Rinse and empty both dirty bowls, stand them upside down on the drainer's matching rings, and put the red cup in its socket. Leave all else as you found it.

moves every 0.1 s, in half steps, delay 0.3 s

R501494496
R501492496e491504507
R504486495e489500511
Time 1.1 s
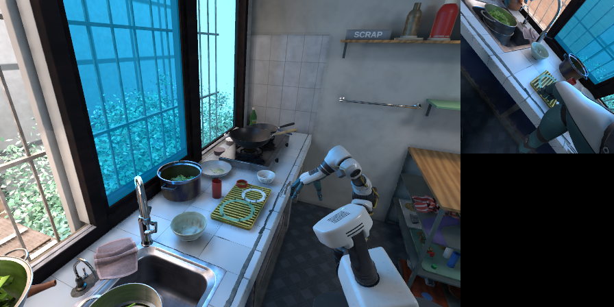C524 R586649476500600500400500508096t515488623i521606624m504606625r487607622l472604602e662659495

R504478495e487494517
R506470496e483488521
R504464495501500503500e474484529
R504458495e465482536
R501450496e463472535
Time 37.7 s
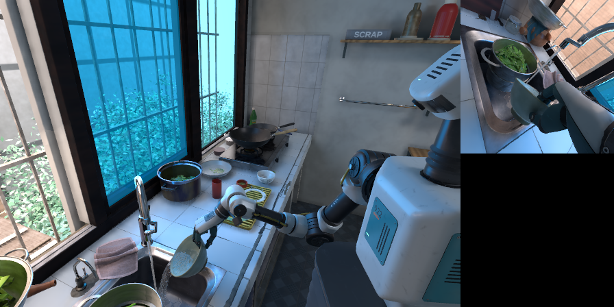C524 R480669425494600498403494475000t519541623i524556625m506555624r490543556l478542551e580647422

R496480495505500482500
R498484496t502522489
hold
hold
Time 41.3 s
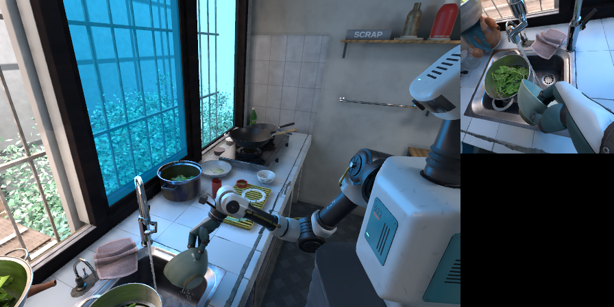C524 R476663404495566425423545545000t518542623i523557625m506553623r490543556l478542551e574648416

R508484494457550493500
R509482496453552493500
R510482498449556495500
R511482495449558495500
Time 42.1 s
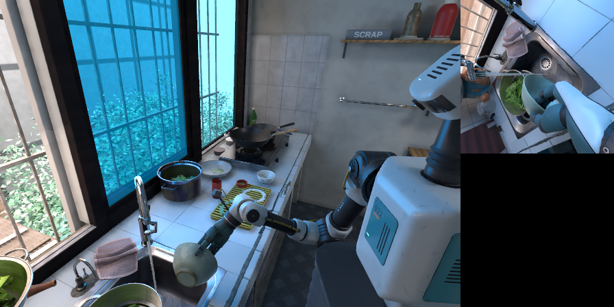C524 R477657403443520420464581546000t517542623i523557625m506553623r490543556l478542551e591650417

R517490508450544505500
R513490505456536505500
R510492502467526504500
R505492502475518503500i499490496
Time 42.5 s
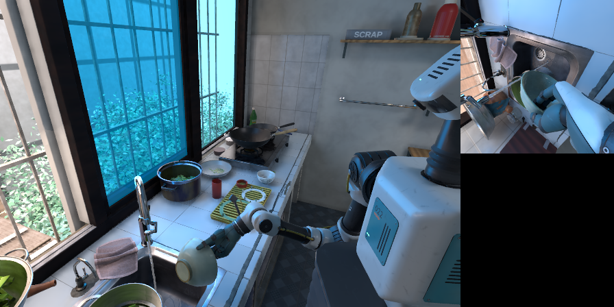C524 R479653404417493445477595521000t516541623i522556625m506554623r490543556l478542551e602652412

R503494501487512501500
hold
hold
hold
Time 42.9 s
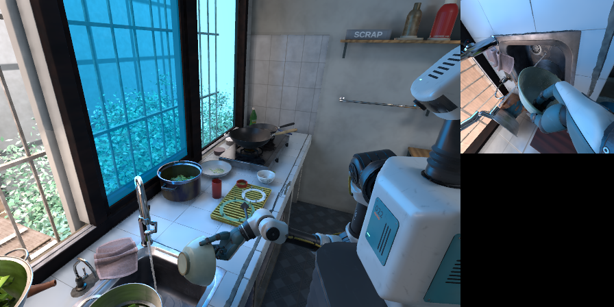C524 R481651406408480466478597502000t515541623i523555625m506555623r490543556l478542551e608653406

hold
Rt502523489i499491496
R498498496
hold
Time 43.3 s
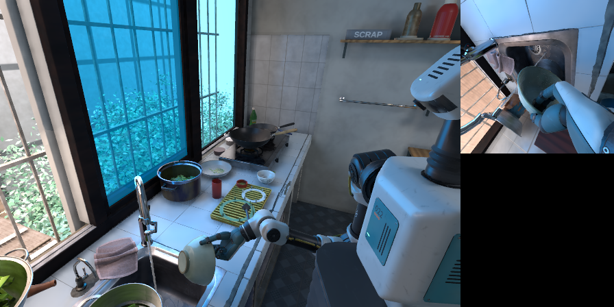C524 R481651407407479469478597501000t515541623i523555625m506555624r490543556l478542551e608653404

hold
hold
hold
hold
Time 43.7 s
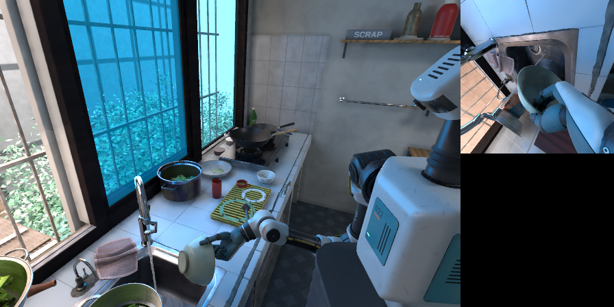C524 R481652407407479469478597501000t516541623i524555624m506555624r490543556l478542551e608653404

hold
hold
hold
hold
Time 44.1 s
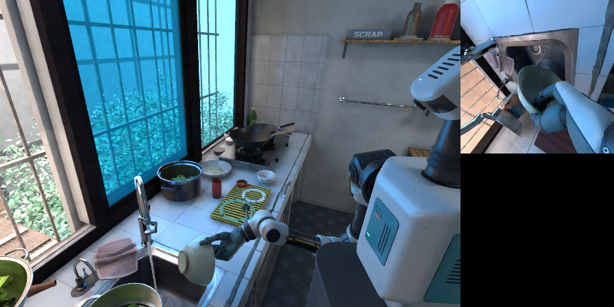C524 R481652407407479469478597501000t516541623i524555624m506555624r490543556l478542551e608653404

hold
hold
Rt503523489i498492497
hold
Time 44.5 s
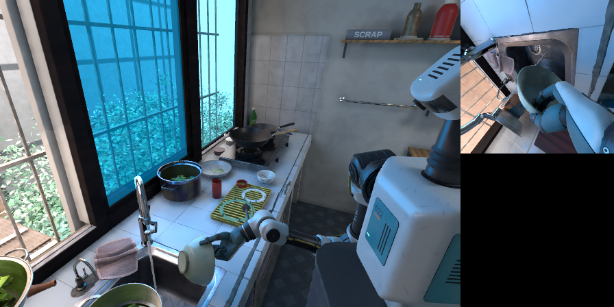C524 R481652407407479469478597501000t516541623i524555624m506555624r490543556l478542551e608653404

hold
hold
hold
hold
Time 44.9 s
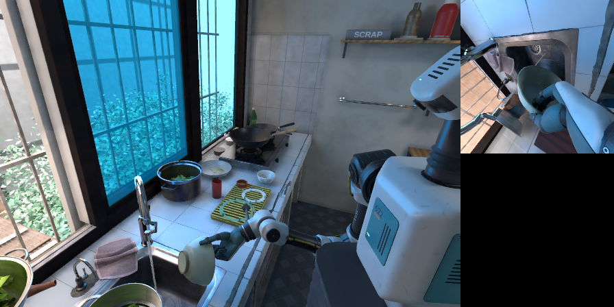C524 R481652407407479469478597501000t516541623i524555624m506555624r490543556l478542551e608653404

hold
hold
hold
hold
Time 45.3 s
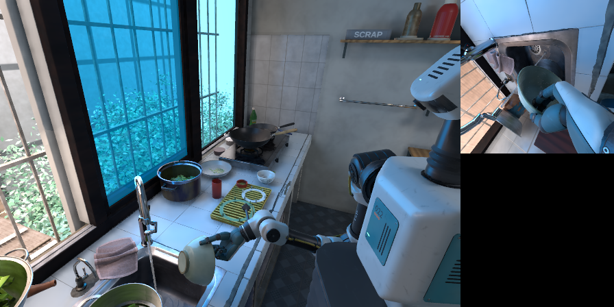C524 R481652407407479469478597501000t516541623i524555624m506555624r490543556l478542551e608653404

hold
Rt504523488
hold
hold
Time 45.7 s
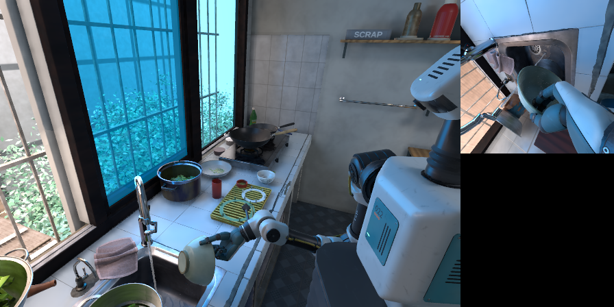C524 R481652407407479469478597501000t516541623i524555624m506555624r490543556l478542551e608653404

hold
hold
hold
hold
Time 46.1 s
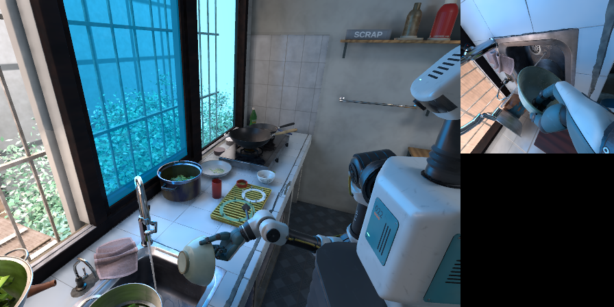C524 R481652407407479469478597501000t517541623i524556624m506556624r490543556l478542551e608653404

hold
hold
hold
hold
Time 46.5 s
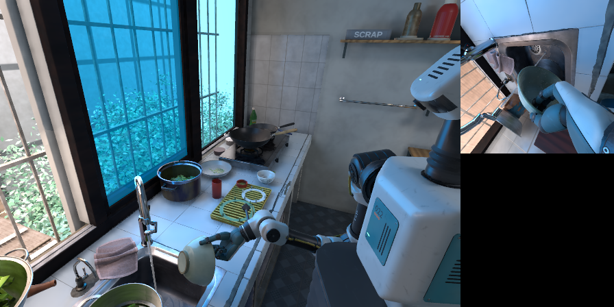C524 R481652407407479469478597501000t517541623i524556624m506556624r490543556l478542551e608653404

hold
hold
hold
hold
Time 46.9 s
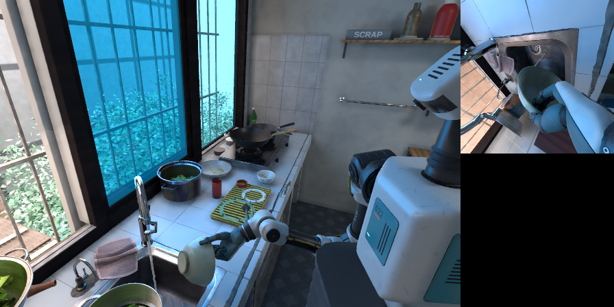C524 R481652407407479469478597501000t517541623i524556624m506556624r490543556l478542551e608653404

hold
hold
hold
hold
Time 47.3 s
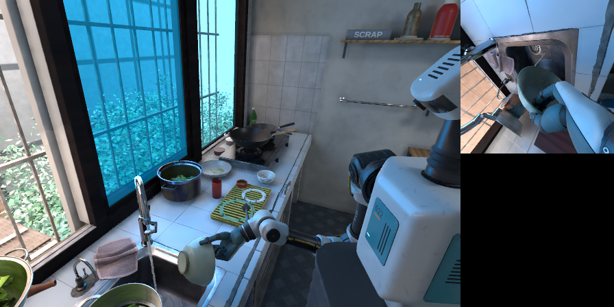C524 R481652407407479469478597501000t517541623i524556624m506556624r490543556l478542551e608653404

hold
hold
R495494504494498507500
R492492510488496512500
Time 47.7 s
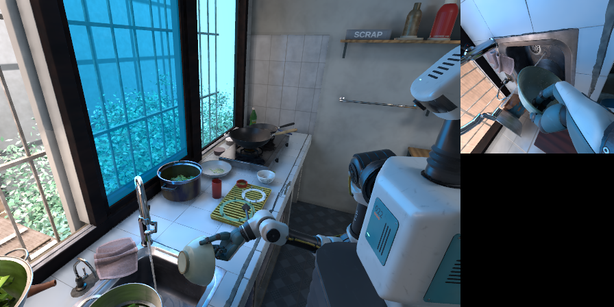C524 R481652407407479469478597501000t517541623i524556624m506556624r490543556l478542551e608653404

R487492519484494518500
R485490525481492522500
R483488525479490525500
R485488525479492525500
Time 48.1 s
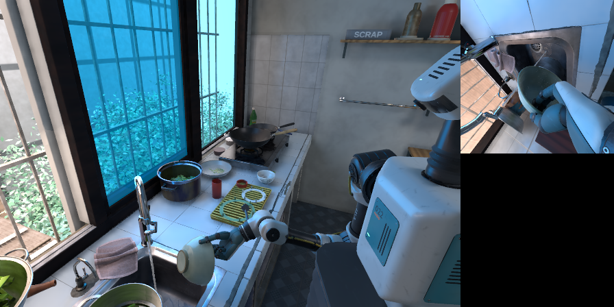C524 R480651408409474468474597497000t517541623i524556624m506556624r490543556l478542551e609652408

R488490521482494519500
R490490516487496515500
R493492508492496510500
R498494501
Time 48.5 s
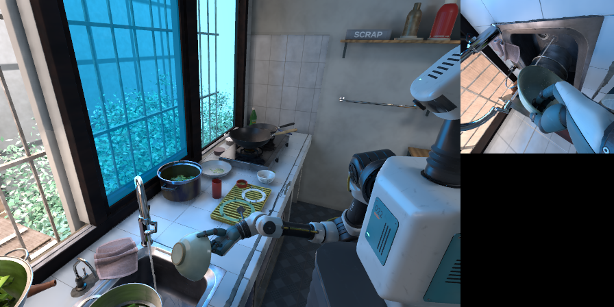C524 R477649413416456468460590482000t517541623i524556624m506556624r490543556l478542551e608648422

hold
R500494496500500500500
hold
Rt504524488m499492497
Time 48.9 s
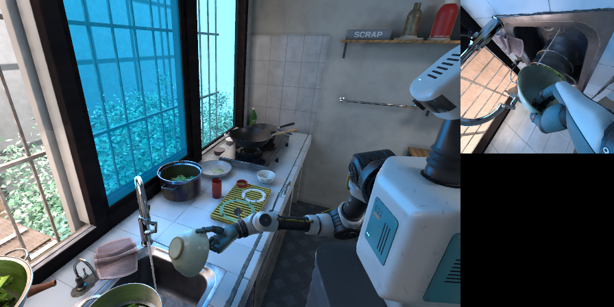C524 R476648416420448469454585475000t517541623i524556624m506556624r490543556l478542551e607645429

hold
hold
R501496497 B501495494
B505485481
